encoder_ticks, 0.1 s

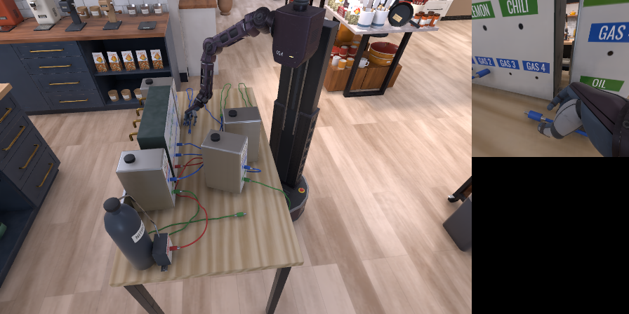R joints 35 60 -110 67 -65 -38 -137, 406 -408 897, 49 44 -75, 69 -72 2, 15, tips 12 20 105, 13 59 105, 6 37 62, -8 33 55, -18 33 50. Torso joints 912. Base. Camera 1166 547 1830, -54 -44 -71, -63 78 0
2450,2728,798,2805,1306,1615,485,15,12,20,105,13,59,105,6,37,62,-8,33,55,-18,33,50,912,0,0,2048

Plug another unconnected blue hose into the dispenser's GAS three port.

2472,2681,769,2758,1338,1617,488,15,13,20,105,13,59,105,6,37,62,-8,34,55,-17,33,50,911,0,0,2048
